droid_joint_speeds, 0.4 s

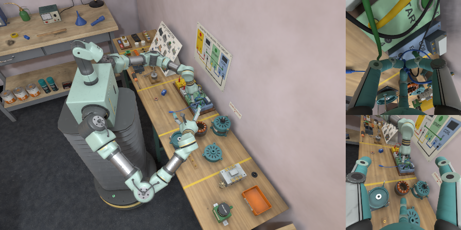R joints 46 43 -34 107 -94 72 -143, 503 -86 302, 15 93 -34, 97 -20 -11, 142, tips 0 -82 147, 71 41 147, -71 41 147. L joints 62 41 -68 87 -138 88 35, 592 228 85, 24 -19 -95, 92 35 17, 8, tips 0 14 132, 6 -4 137, -13 -6 133. Torso joints 418. Base. Camera 370 -792 1220, 4 62 -78, 100 -7 0

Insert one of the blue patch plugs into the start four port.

[0.00, 0.00, 0.00, 0.00, 0.00, 0.00, 0.00, 0.00, 0.000, 0.000, 0.000, 0.000, 0.000, 0.000, 0.000, 0.000, 0.000, 0.02, 0.19, 0.07, 0.25, -0.12, 0.14, 0.40, 1.00, 0.000, 0.000, 0.000, 0.000, 0.000, 0.000, 0.000, 0.000, 0.000, 0.000, 0.000, 0.000, 0.000]
